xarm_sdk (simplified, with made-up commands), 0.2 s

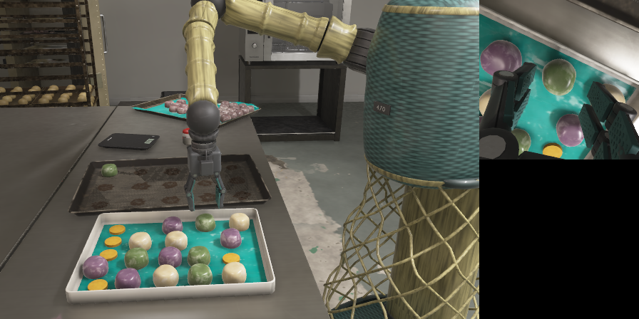R 665 -127 88, 0 0 -100, -97 23 0, 64. Base. Camera 1046 842 614, -41 -83 -37, -90 44 1
arm.set_servo_cartesian([665.5, -126.5, 87.9, -179.9, -0.2, -103.1])
arm.set_gripper_position(486)
base.move(0.0, 0.0, 0.0)

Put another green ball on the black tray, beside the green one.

arm.set_servo_cartesian([666.0, -127.3, 77.8, -180.0, -0.2, -103.1])
base.move(0.1, 0.0, 0.0)
